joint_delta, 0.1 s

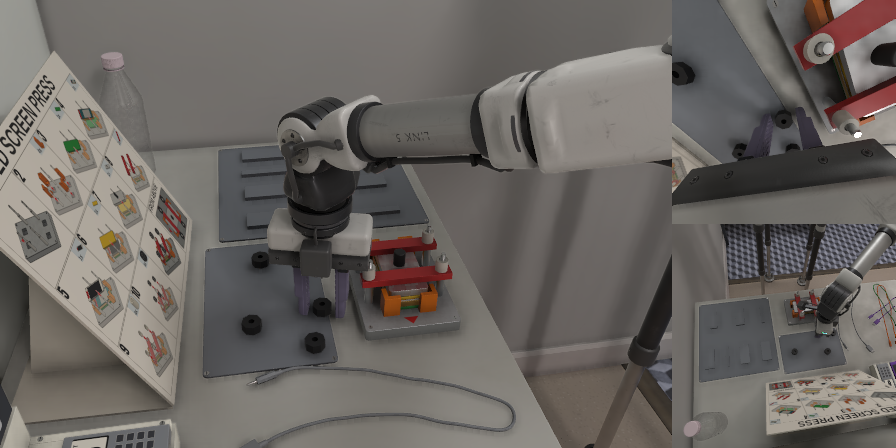R joints -69 95 111 106 91 69 56, 689 155 766, 0 1 -100, -100 4 0, 33. Torso joints 623. Base. Camera 619 706 1268, 8 -82 -57, -100 -10 0

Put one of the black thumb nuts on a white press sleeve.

R500500500500500500500480 B500500500
